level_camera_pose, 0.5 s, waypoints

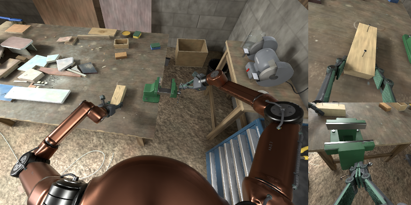R 199 753 611, -61 72 33, 14 -31 94, 0. L -282 834 523, 10 68 72, 99 0 -14, 70. Camera 859, 0 84 54, 100 0 0
R550688403439572533514469594000 L429709381510568572599500486070

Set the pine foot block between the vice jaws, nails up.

L433700384510568572599500486060
